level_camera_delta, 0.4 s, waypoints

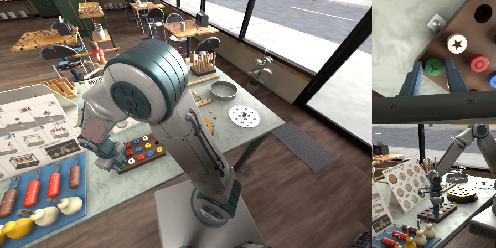R -297 585 242, 0 100 -1, 32 0 95, 35. Camera 627, 0 77 64, 100 0 0

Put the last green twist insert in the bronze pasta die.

R500499500500500500475
